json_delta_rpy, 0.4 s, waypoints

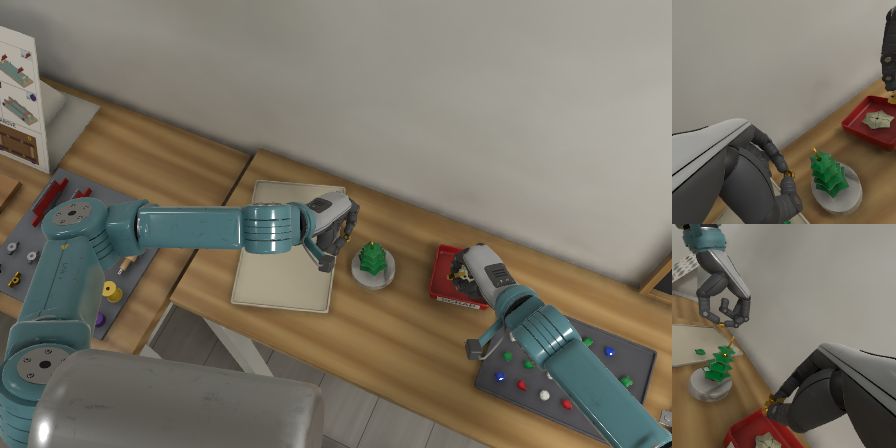R 490 -93 1021, 11 41 -91, 75 56 34, 0, tips 15 38 124, 16 55 125, 6 45 62. L 474 104 1017, 1 -21 -98, -100 2 -1, 2, tips 18 -34 106, 19 -57 108, 7 -44 66. Base. Camera 68 -161 2038, 37 25 -89, 45 -89 -7

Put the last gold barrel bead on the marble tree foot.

{"right": {"position": {"x": -0.2, "y": 0.0, "z": 0.2}, "grip": 0.01, "thumb": {"thumb_x": 0.2, "thumb_y": 9.0, "thumb_z": -3.0}, "index": {"index_x": 1.4, "index_y": -9.0, "index_z": -3.2}, "middle": {"middle_x": 0.0, "middle_y": 0.1, "middle_z": 0.0}}, "left": {"position": {"x": 13.5, "y": -42.1, "z": 11.6}, "rotation": {"roll": 0.0, "pitch": -0.1, "yaw": 0.0}, "grip": 0.01, "thumb": {"thumb_x": 0.1, "thumb_y": -3.0, "thumb_z": -1.3}, "index": {"index_x": 0.4, "index_y": 2.8, "index_z": -1.2}, "middle": {"middle_x": 0.0, "middle_y": -0.1, "middle_z": 0.0}}, "base": {"forward": -0.1, "left": 0.0, "turn_left": 0.0}}
